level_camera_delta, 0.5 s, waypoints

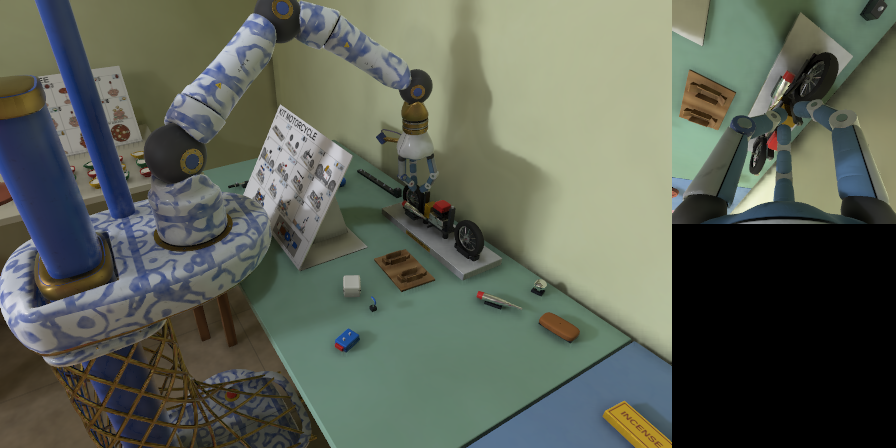R 185 538 1005, 7 100 4, 88 -8 47, 15, tips 0 -4 147, 18 11 146, -18 10 146. Base. Camera 674, -2 54 84, 100 3 0

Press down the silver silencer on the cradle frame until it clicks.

R500525500500500500489t500500500i493495500m507496500 B500500500
